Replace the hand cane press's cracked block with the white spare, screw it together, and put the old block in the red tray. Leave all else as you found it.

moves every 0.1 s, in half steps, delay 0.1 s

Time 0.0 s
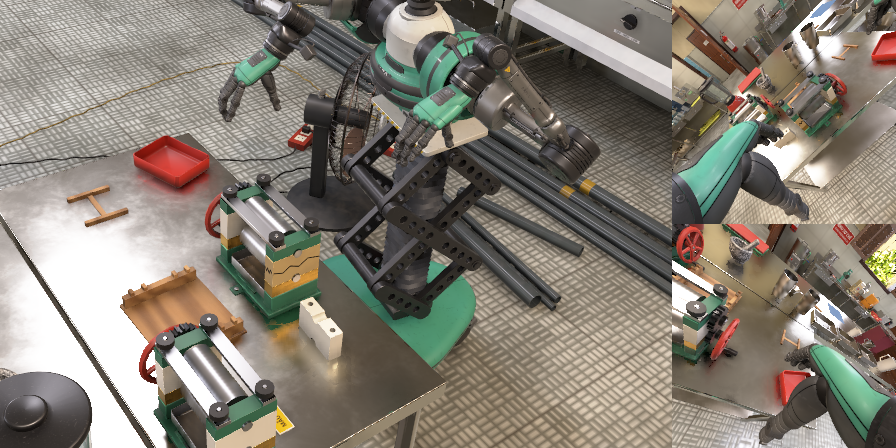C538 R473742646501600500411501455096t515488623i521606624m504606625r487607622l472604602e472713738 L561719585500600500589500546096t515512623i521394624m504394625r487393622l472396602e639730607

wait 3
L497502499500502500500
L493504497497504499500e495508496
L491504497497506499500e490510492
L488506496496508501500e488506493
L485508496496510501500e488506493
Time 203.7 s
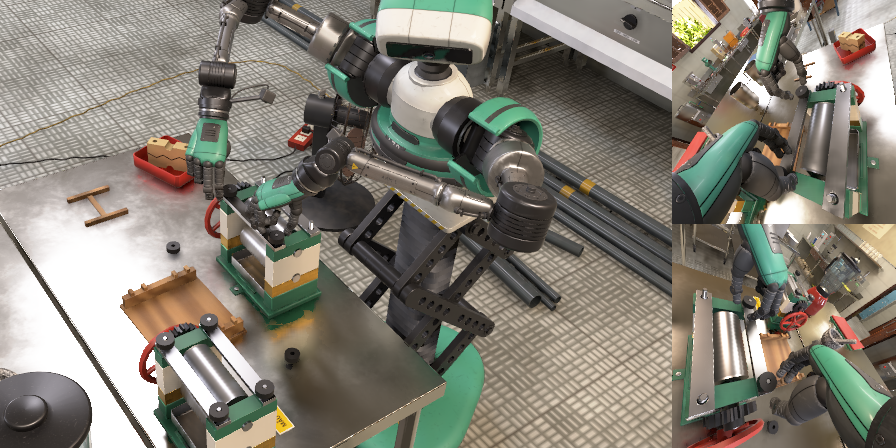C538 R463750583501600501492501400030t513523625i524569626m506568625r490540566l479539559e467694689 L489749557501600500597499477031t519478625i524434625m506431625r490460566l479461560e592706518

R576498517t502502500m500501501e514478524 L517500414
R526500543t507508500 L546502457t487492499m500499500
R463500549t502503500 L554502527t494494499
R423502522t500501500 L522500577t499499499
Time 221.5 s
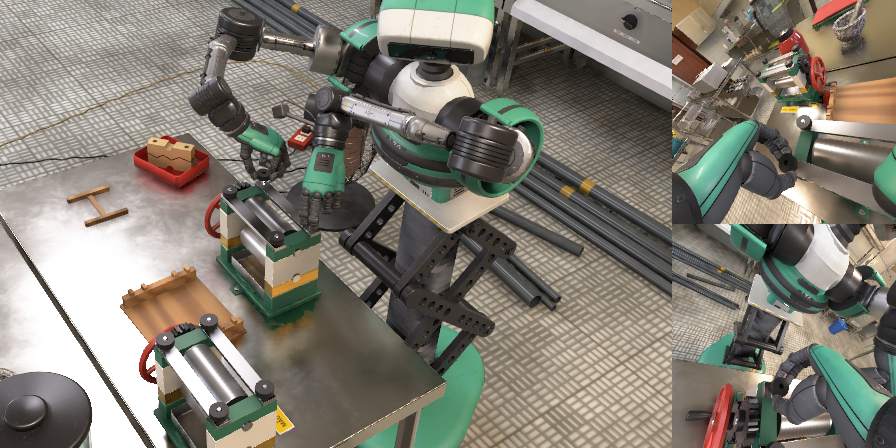C538 R483747596501600501597499523021t515529623i524566625m506564625r490543556l478542551e463706668 L509747564501600500518500598022t515471624i524434626m506435625r490457556l478458551e575683532

R500508500t504527490i497484495m500488495 L501510502
R498510501500504500500t504529489i498483495m499487495 L499512503500506500500
R497508502500510500500 L499508503499514498500
R498504504500524500500t503526491i498484495m500489496e498498526 L500504500500528500500
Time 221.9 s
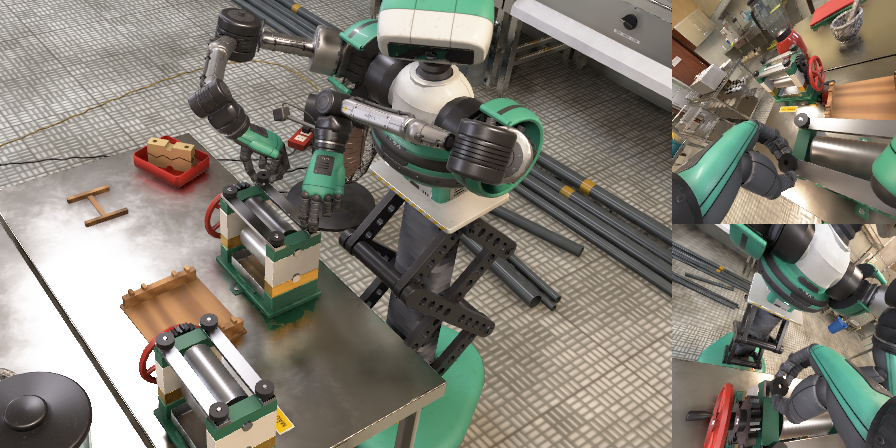C538 R482749596501600501598499520019t516530624i524566626m506563625r490543556l478542551e462707669 L509749565501600500522500598022t515471624i523434626m506435625r490457556l478458551e575684531

R498502504498542501500t502521493i497486496m500491496 L498502501500542500500t502486496i499508498m501505498
R498502504501566502500t502517495i498489497m500493497e499494563 L498502501500566500500t502484495i499510497m500506497e561514469
R498502504500584500500t503512497i498491498m500495498 L500502500500588500500t502481494i499511497m500507497
R498500504500594500500t503510498i499492498m500496499 L500500500501598502500
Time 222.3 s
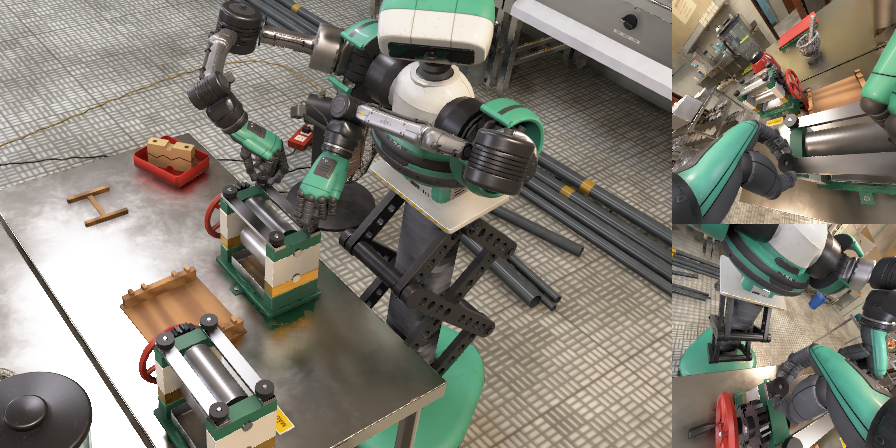C538 R482749596500600501598500479020t514529624i524566626m506563625r490543556l478542551e462706680 L509749564501600500561500579021t515471624i524434625m506436624r490457556l478458551e586687526

R498502504500596500500t503509498i499493498e512494590 L500500500500600500500t503479493i498512496m500508497
R499502506500596500500t503508498i499494498m500497499 L500502500500600500500
R501502504500596500500t503507498 L501502502500600500500
R501502504499598498500e524486568 L500502500501600502500
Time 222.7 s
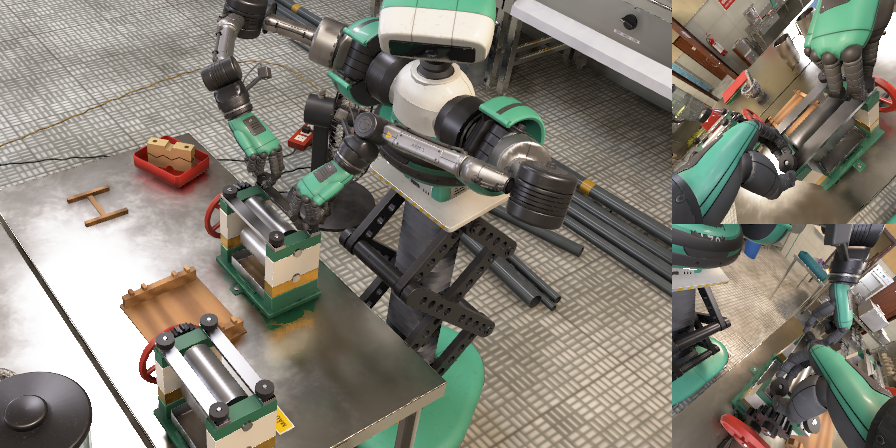C538 R482749597500600501563501423021t514529624i524566625m506564625r490543556l478542551e465705696 L509749564501600499598499521021t515470624i523434625m506436624r490457556l478458551e603698519

R502502503499598498500t504512497i498492498m500494498 L500502500501594502500t502478492i499513496m500509497e541542492
R502502503498596501500t504518495i498489497m500492497 L500500500501560502500t502477492
R502500503498588501500t505522493i498487496m500490496 L500500500500524500500i498514496
R504500502498558501500
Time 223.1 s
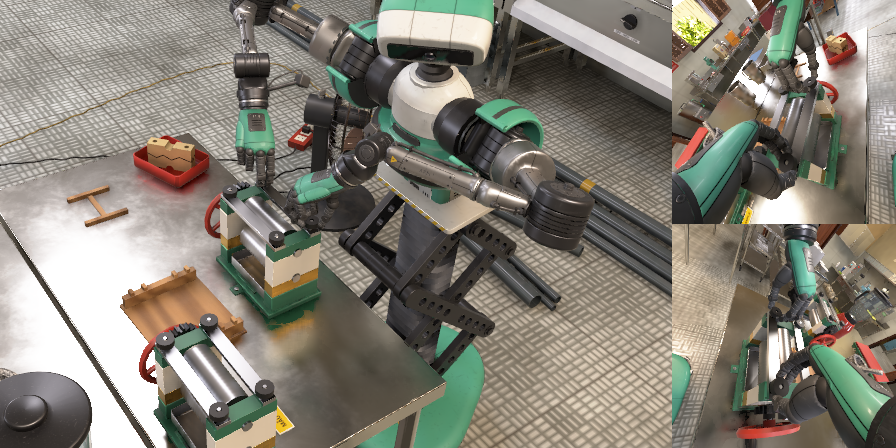C538 R482749597500600500502500400020t514529624i523566625m506563625r490543556l478542551e469700705 L509749564500600499597500477021t516470624i524434625m506436625r490457556l478458551e608703518

R504500502500526500500t504521493 Lt502479493i498513496m500508497
R503500501t504519494m500491497 Lt502481493i499512496m500507497
Rt504518494i498488497m500492497 L501500502
Rt503513496i499492498m500494498 Lt501486496i499508498m500505498
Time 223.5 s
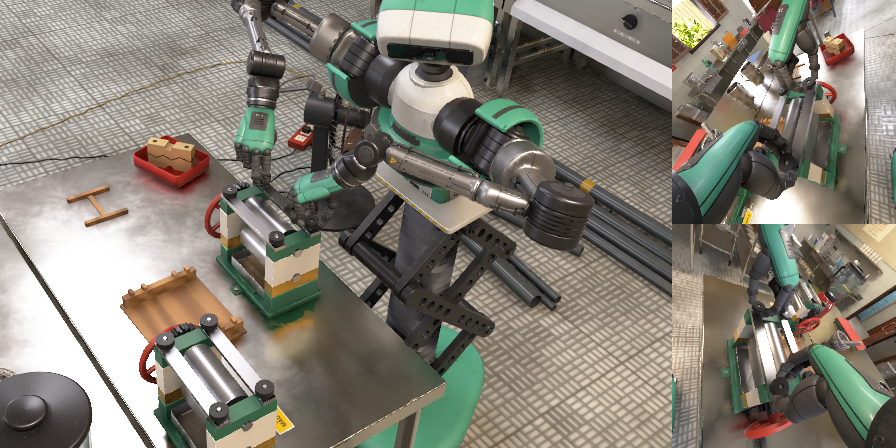C538 R482749597500600500491500400021t514528624i524566625m506564625r490543556l478542551e470699705 L509749564500600499597500477022t515472624i524434625m506435625r490457556l478458551e608703518

Rt501505499i500497499m500498499 Lt500495499i499503499m500502499
Rt500499500i500501500m500501500 Lt500501500i499499500m500499500
R503500501t500499500i500501500m500501500 Lt500501500i500499500m500499500
Rt500499500i500502500m500502500 Lt500501500i500498500m500498500
Rt500498500i500502500m500502500 Lt500502500i500498500m500498500
hold
Ri499500500 Lm500499500
R506500498i500499500 L498500494i500501500
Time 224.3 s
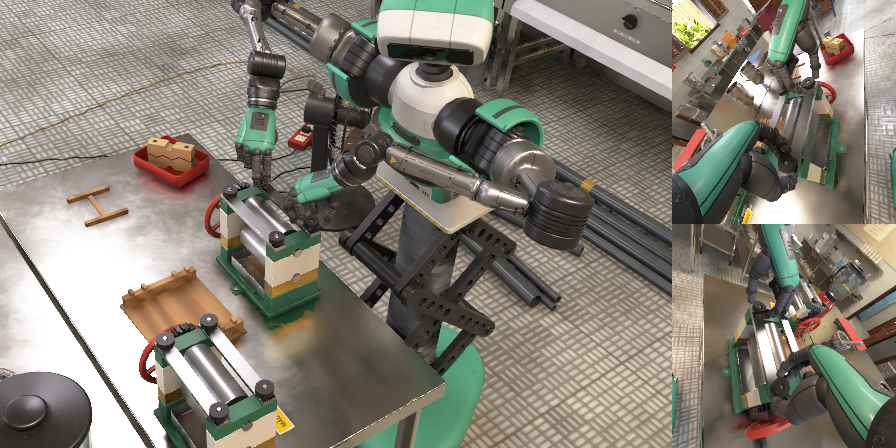C538 R483749597500600500491500400027t514526624i523569625m506567625r490543556l478542551e470699704 L509749564500600499597500477028t515474624i524431625m506432625r490457556l478458551e608703518

R532500498 L493500468i500501500
R550500500 L495500448r500501502l500501502
R519498521e508502519 L521498481r500501504l500502504
R463498539e514522551 L543498536r500501503l500501503
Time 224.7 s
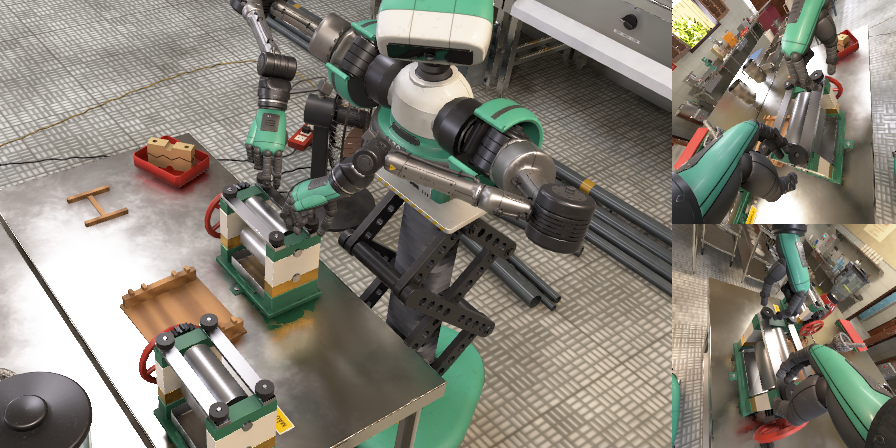C538 R488749598500600500491500400027t514526624i524568625m506568625r490543556l478542551e470698705 L510749558500600500597500477028t515474624i524431625m506432625r490458558l478459553e611705518

R426498518t501500500i500501500m500501500r500498503l500500502 L524498576r500503503
R422502487m498492497 L489500589501502497500r500502503l500500502
R472502461i498494499m499493498l500499501 L460502548i500515498
R535500455500500500500m500499499r500500502l500499501 L448500479i500504499m501506499e460488500
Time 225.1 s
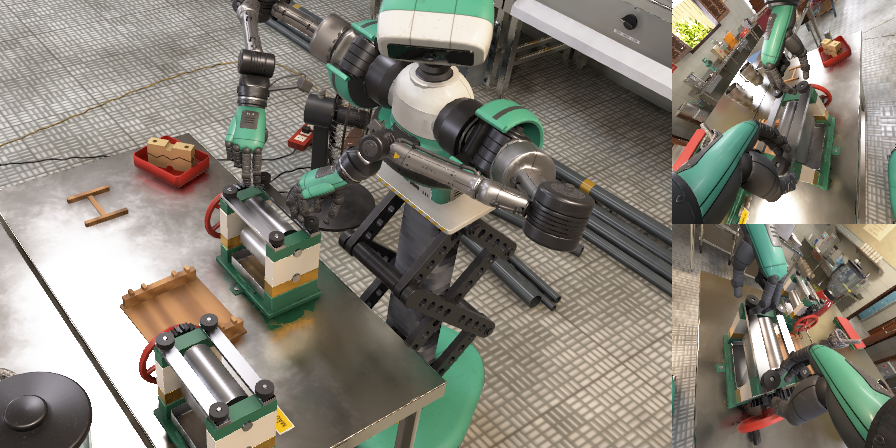C538 R477749596501600500491500400028t514526624i524569626m506568625r490541559l478542553e469700704 L509749570501600499597499477029t515475624i524432625m506431625r490461562l478460555e605702518

R578500480t500499500m500501500r500500502l501498504 L478500426i500499500m500501500r500500502l501500502
R579500517t503501500l500499503e509488511 L517500414t496497500
R528500542t509507500r500500502l500500502e514512551 L546502457t490493500
R462500547t503503500m500500501r500500502l500500502e515532562 L554502527t494494499r500499501l500501501
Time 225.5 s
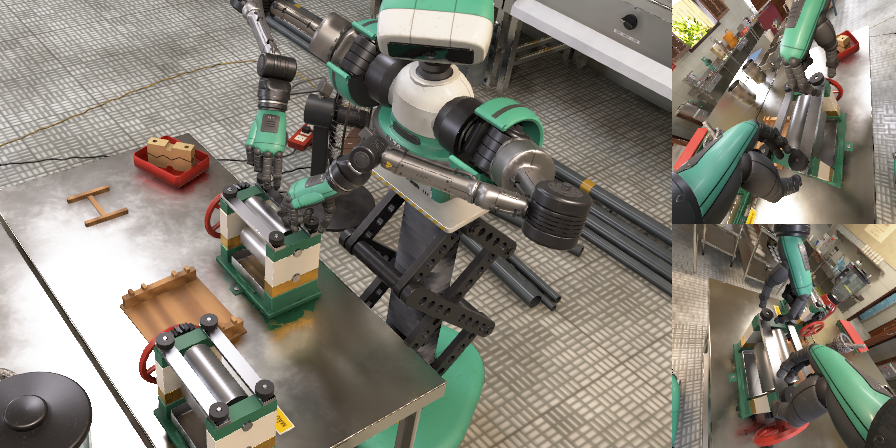C538 R489749597500600500491500400029t515524624i523568625m506569625r490541561l478540556e470697704 L510749558500600500597500477030t517476625i524431625m506432625r490461564l479460557e611705518

R421500521t500501500r500500502e504526528 L522498577t498499499r500499502l500501502
R420502488r500500502e493502486 L487500593t499500500i501510499
R475502462m500494498r500500502l501500501 L460502548i500516498
R538498453m500499499r500500502 L450500478i500505499m501505499
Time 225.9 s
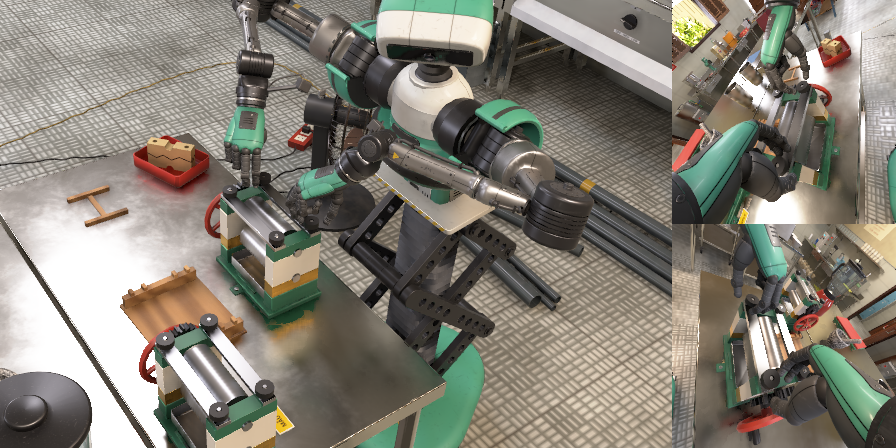C538 R478750595501600500491500400028t515525624i523569625m506568625r490541564l478540558e469699704 L507749570501600499597499477028t515475624i524433625m506431625r490460566l478461559e605702518

R578498480r500500502 L479500425i500499500m500501500
R578500516l500499501 L517502414
R527500544t509508500e515514548 L546502457t487493499
R463500549t503503500e516528561 L554502527t494495499
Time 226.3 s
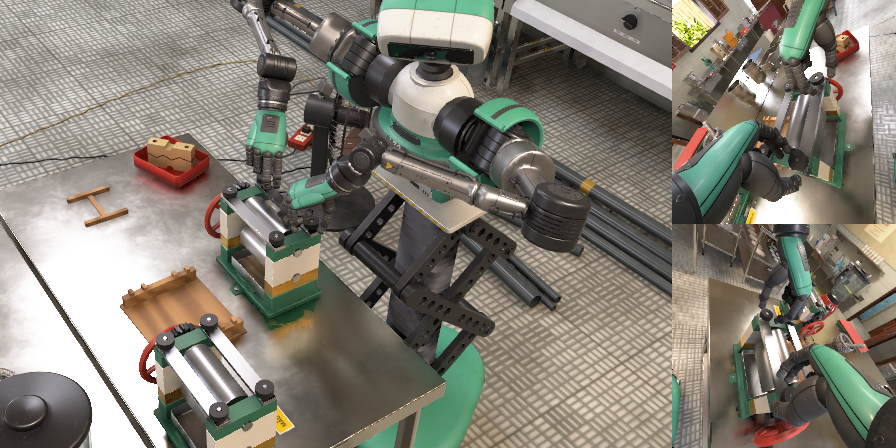C538 R489749597500600501491501400029t515525624i523568625m506569625r490540566l478539559e470698704 L510750558500600500597500477030t516476625i524431625m506432625r490460566l478461559e611706518

R423500522l500500501 L522498577t499499500
R422502487t499499500m499493499 L487500593i501510499e448466501
R472502461m500494499 L460500548i501516498e442470500
R537498454m500499500 L450498478i500504500m501505499
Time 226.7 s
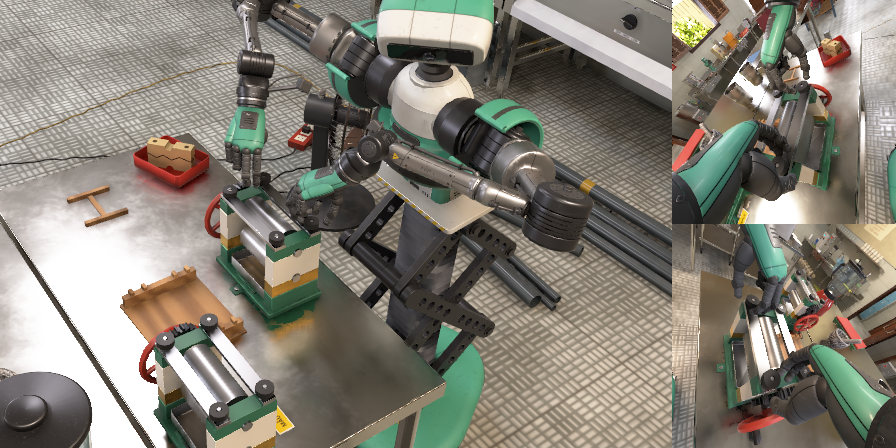C538 R477750596501600500491500400029t515525624i523569625m506569625r490541566l478539560e469699704 L508749570500600499597499477029t514475625i524432625m506431625r490460566l478461559e605702518

R578500480 L479502425m501501500
R578500516 L517502414i500498500
R526500543t508508500e515514548 L546502457t488492499i500499500
R461500550t502503500e516530561 L553502530t495495499i500499500
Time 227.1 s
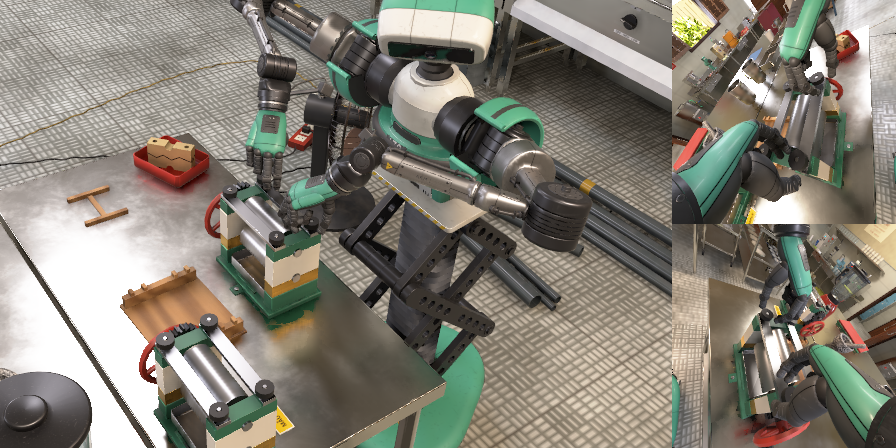C538 R489750597500600501491501400029t515524625i523568625m506569625r490541566l478539560e470697704 L510750558500600500597500477030t515476625i524432625m507432625r490460566l478461559e611706518

R422500523e505524530 L522498577t499499500
R422500487e492502484 L489500591i501509499
R474502460m499494499e485482455 L462502547i500515498
R538498453m500499500e489468443 L450500478t501500500i500504500
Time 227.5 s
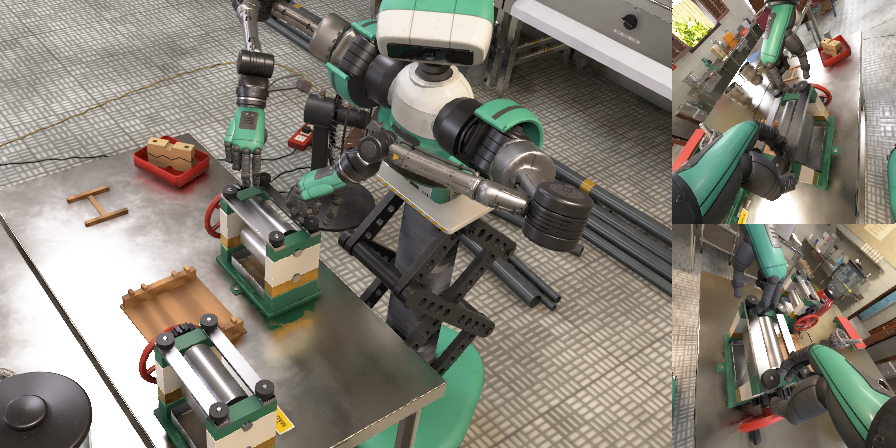C538 R477750596501600500491500400029t515525625i523569625m506569625r490541566l478539560e469699704 L509750570501600499597499477029t514475625i523432625m507431626r490460566l478461559e605702518

R578500480e498474472 L478500426i501500500
R578500516 L516502415i500498500
R526500543t508508499 L545502459t487492499
R461500550t502503500 L555502528
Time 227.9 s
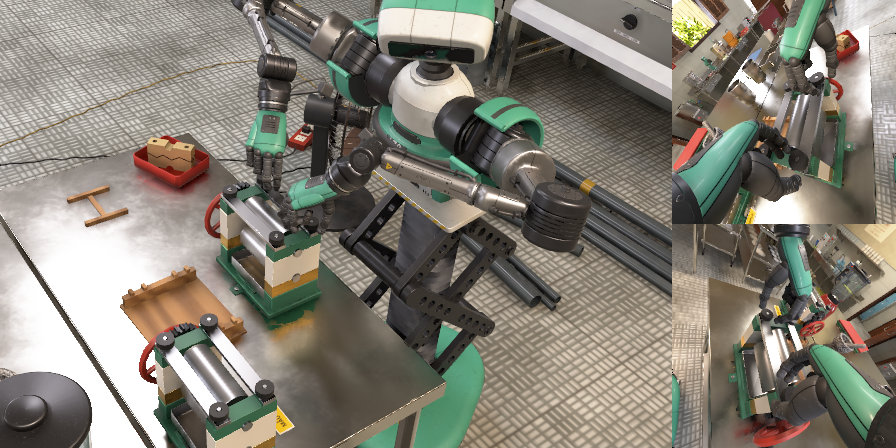C538 R489750597500600501491501400029t515525624i523568625m506569625r490541566l478539560e470697704 L510750558500600500597500477030t516476625i524431625m507431626r490460566l478461559e611706518

R421498521 L522498577t499499500e497484502
R421500485t499499500m499493498e493500486 L489500591i501510499e446468502
R474502460m499493498e487476451 L462500547i501515499e438474500
R538498453m500499500e489466443 L450498478i500504500e461492499
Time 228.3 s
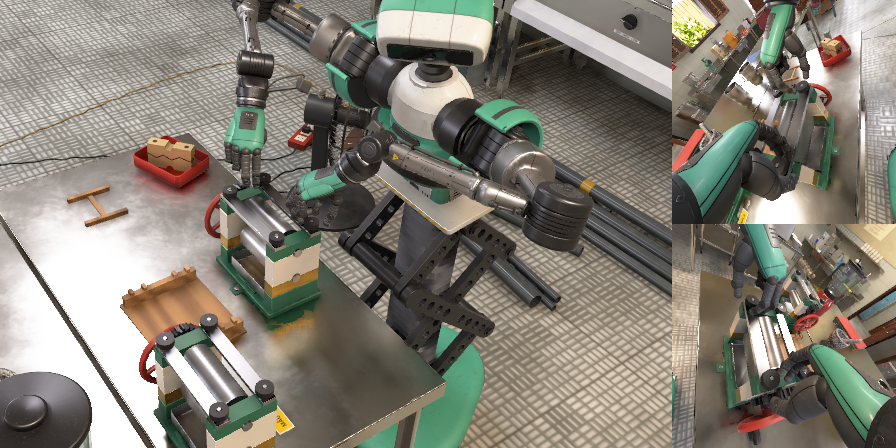C538 R476750596501600500491500400029t515525624i523569625m506569625r490541566l478539560e469699704 L509750570501600499597499477029t515475625i523432625m507431626r490460566l478461559e605702518

R578500480e498474472 L478500426i501500500
R577500519e510488512 L516502415t496497499i500498500
R527500544t508508500e514516551 L545502459t488492499
R463500549 L555502528t495495499
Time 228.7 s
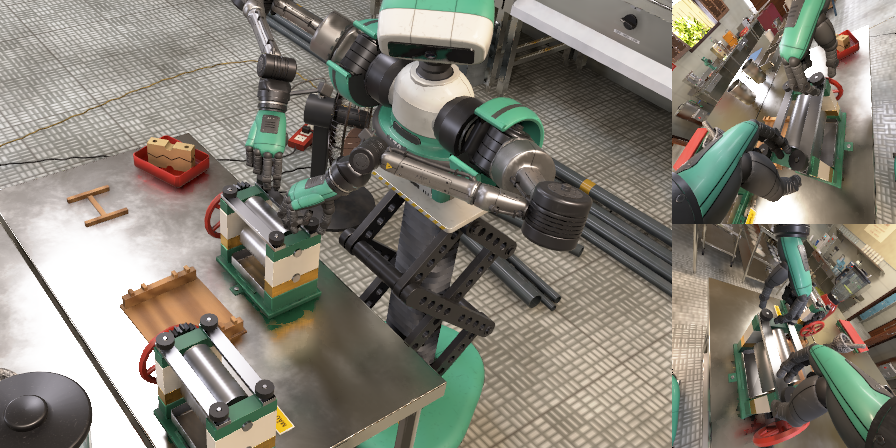C538 R489750598500600501491501400030t515524624i523568625m506569625r490541566l478539560e471696705 L510750558500600500597500477030t515476625i524431625m507431626r490460566l478461559e611705518

R422500520t501501500 L524498576t499499500
R419502486t499500500 L487500590i501510499
R474502460m499493498 L462502547t501500500i500515498m501504499
R538498453m500498499e490464442 L450500478i500504500m500505499e460492498
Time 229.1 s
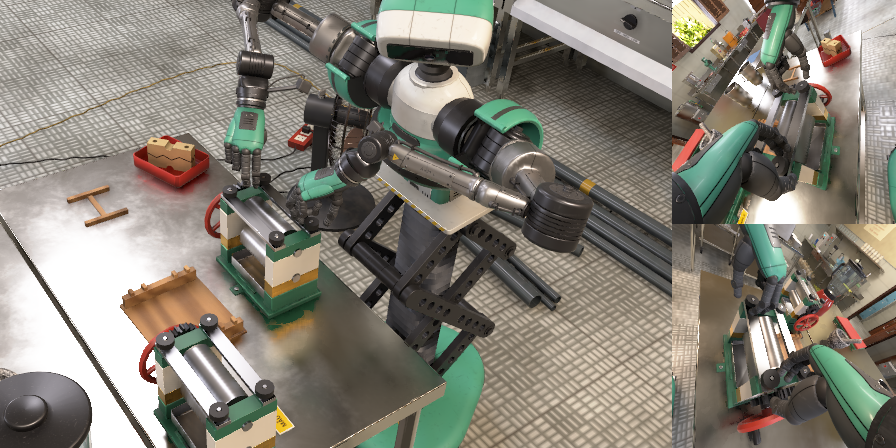C538 R476750596501600500491500400029t515525624i523569625m506569625r490541566l478539560e469699704 L509750570501600499597499477029t515475625i524432625m507430626r490460566l478461559e605703518

R578498480e500468471 L478500426i501500500e509508499
R577500519m500501500e510488515 L516500415t496497499i500498500m500500499
R527500544t509508500 L545502459t490493499
R463502549t503503500 L554502527t494495499m500499500
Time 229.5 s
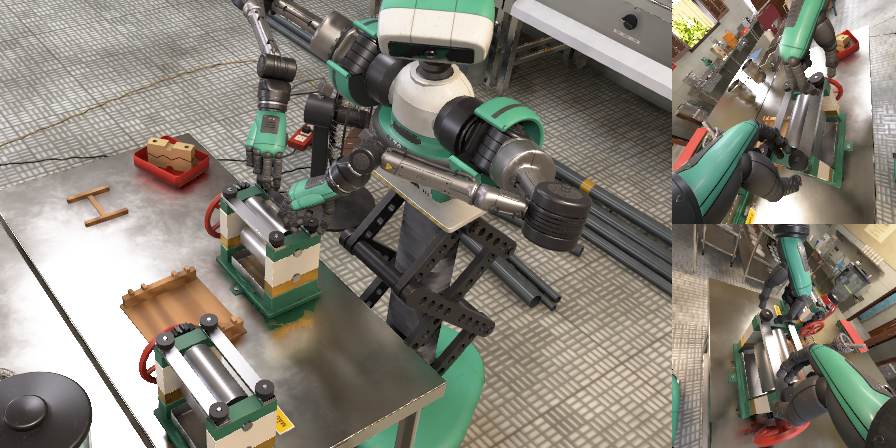C538 R489750598500600501491501400029t515524625i523568625m506569625r490541566l478539560e471696705 L510750558500600500597500477030t516476624i524431625m506431625r490460566l478461559e611706518

R422498520 L522496577t498499500
R419500486t499500500m499493499 L489500591t499500500i501510499e448470501
R472502461m499493499 L460500545i500515498m501504499e442472500
R532500455m500499500 L452498482i500504500m501505499
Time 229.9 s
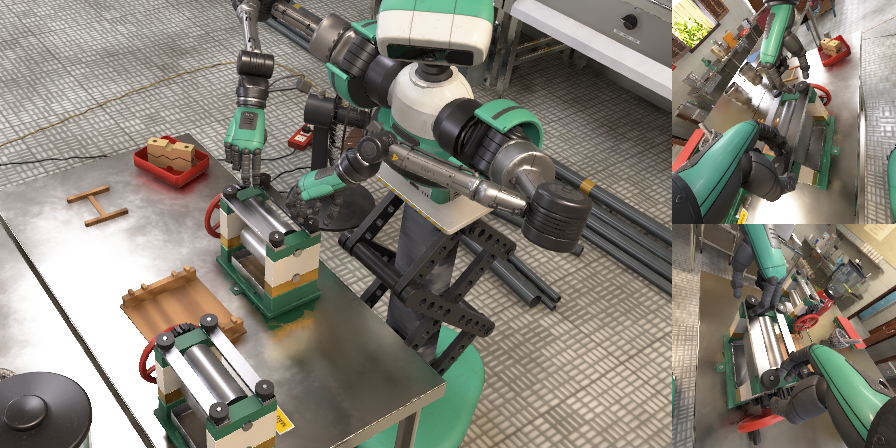C538 R476750596501600500491500400028t515525625i523569625m506568625r490541566l478539560e469699704 L509750570501600499597499477029t515475624i524432625m506430625r490460566l478461559e605702518

R547500481e500476478 L484500458i500500501
R527500516 L522502468i500498500
R511500524t508505500 L527502482t490495499i500499500
R502500513t506505499 Lt492495499m500499500
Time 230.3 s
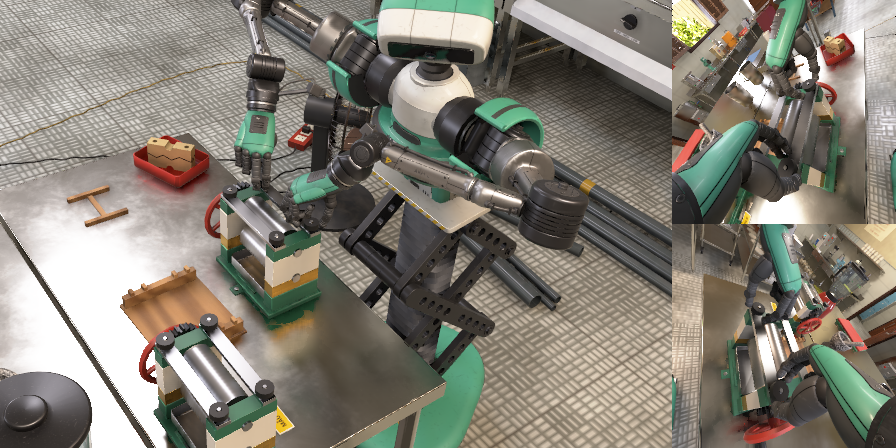C538 R483750597500600500491500400030t514524625i523568625m506569625r490541566l478539560e470697704 L509750565500600500597500477030t516476624i524432625m507432625r490460566l478461559e608704518

Rt502502499 Lt499498500
Lt501500500
Rt499499500
Lt501501500
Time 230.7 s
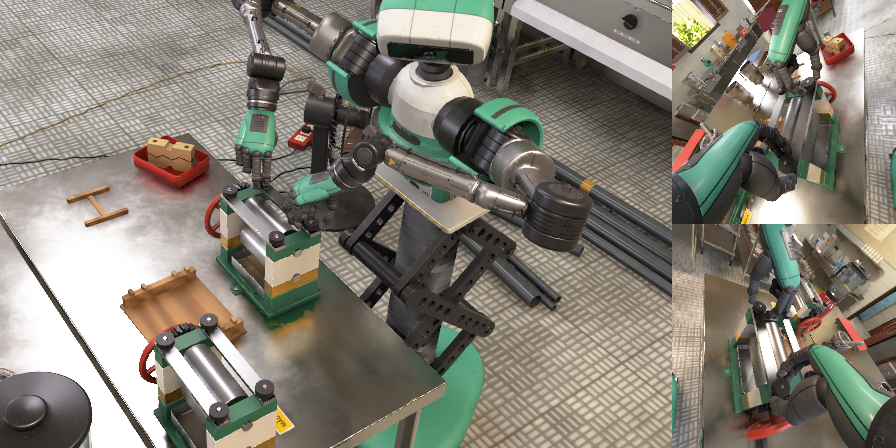C538 R483750597501600500491501400028t516525624i523568625m506569625r490541566l478539560e470697704 L509750564500600500597499477029t514475624i524431626m507431625r490460566l478461559e608704518

R519498500 L499500484
R547498498 L492500452
R538498511 L507500460
R489500534 L538498506
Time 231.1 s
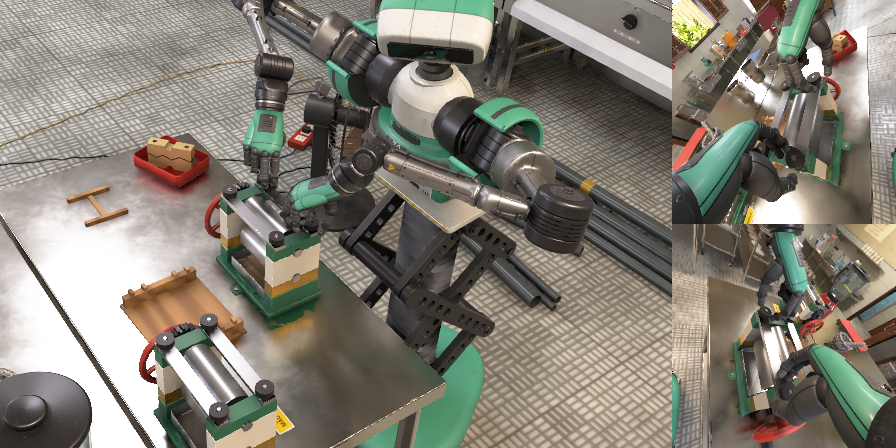C538 R489750597500600500491501400029t515525624i523568625m507569625r490541566l478539560e470696704 L509750558500600500597500477029t515475624i524431626m507431625r490460566l478461559e610706518

R441500530 L539498558
R417500502 L505498590e467474500
R442500471m498490498 L471500572i501515498m500501500
R505500453i499494499e489466443 L451500513i500509498m501508498
